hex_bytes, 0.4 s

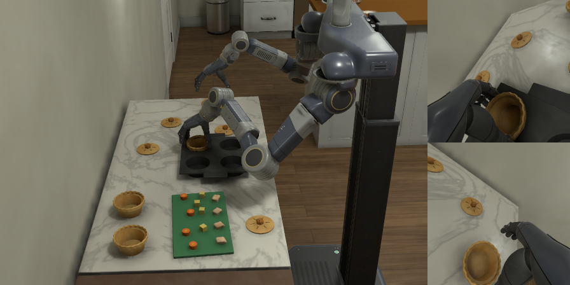R -33 919 2061, 0 100 0, -99 0 14, 96, tips 15 -19 119, 21 113 120, 4 114 122, -13 114 118, -28 111 97. L -91 969 1715, 0 100 0, 87 0 -50, 82, tips 15 5 125, 21 -93 126, 4 -92 125, -12 -88 122, -27 -89 109. Base. Camera 1021, -2 49 87, 100 3 0

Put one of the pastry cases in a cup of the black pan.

8008008008008008000008008008008008008008008008008008008008008008007FE80180E8008008001D17FF8567ED8037A57F98007D98008017E48008007F47F0800800800
